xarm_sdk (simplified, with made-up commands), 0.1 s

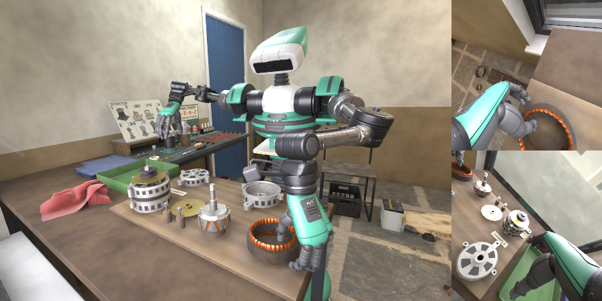R 402 -347 218, 0 0 -100, 98 21 0, 96, tips 15 -12 123, 21 106 124, 4 106 125, -13 107 122, -28 104 102. L 638 241 50, -24 -38 -89, -46 -76 45, 39, tips 15 -20 124, 24 -74 125, 6 -74 125, -9 -41 66, -21 -39 59. Base. Camera 1018 360 371, -79 -56 -25, -57 82 -5
right.set_servo_cartesian([401.7, -347.2, 218.0, -179.9, 0.3, 102.3])
right.set_gripper_position(850)
right.move_thumb(15.0, -12.0, 123.1)
right.move_index(21.1, 105.7, 124.2)
right.move_middle(4.0, 106.3, 125.3)
right.move_ring(-12.5, 106.7, 121.6)
right.move_little(-28.1, 104.4, 102.2)
left.set_servo_cartesian([637.6, 241.0, 50.0, 153.1, 0.4, -31.4])
left.set_gripper_position(349)
left.move_thumb(15.1, -19.8, 124.0)
left.move_index(23.7, -74.2, 125.2)
left.move_middle(5.8, -74.1, 125.3)
left.move_ring(-9.4, -40.6, 65.9)
left.move_little(-21.2, -39.4, 59.4)
base.move(0.0, 0.0, 0.0)

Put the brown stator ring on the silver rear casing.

left.set_servo_cartesian([636.8, 240.8, 49.9, 153.1, 0.4, -31.4])
left.set_gripper_position(340)
left.move_thumb(15.2, -20.7, 124.0)
left.move_index(23.9, -73.8, 125.4)
left.move_middle(5.8, -72.7, 125.3)
left.move_ring(-9.5, -40.7, 66.5)
left.move_little(-21.0, -39.4, 59.4)
base.move(0.0, -0.1, 0.0)
